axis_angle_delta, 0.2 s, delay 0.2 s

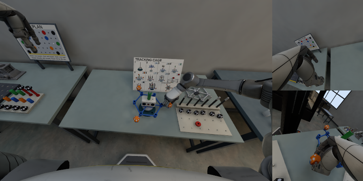R 516 -233 870, 1 -1 -100, -44 90 -1, 31, tips 14 24 134, 25 71 135, 7 71 134, -11 47 60. L 502 418 1312, 0 0 -100, -87 -49 0, 35, tips 13 -16 134, 16 -87 136, 7 -47 80, -11 -43 71. Base. Camera 129 4 1486, 64 2 -77, 3 -100 0

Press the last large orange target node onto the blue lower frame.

right position: 0.0 -0.1 0.4; rotation: -0.98 0.16 0.15 0.4; gripper: 3.3; thumb: 0.0 -0.1 0.0; index: 0.0 0.1 0.0; middle: 0.0 0.1 0.0; ring: 0.0 -0.1 0.0
left position: 0.2 0.0 0.0; gripper: 3.5; thumb: 0.0 0.0 0.0; index: 0.0 0.0 0.0; middle: 0.0 0.0 0.0; ring: 0.0 0.0 0.0
base: 0.0 0.0 0.0
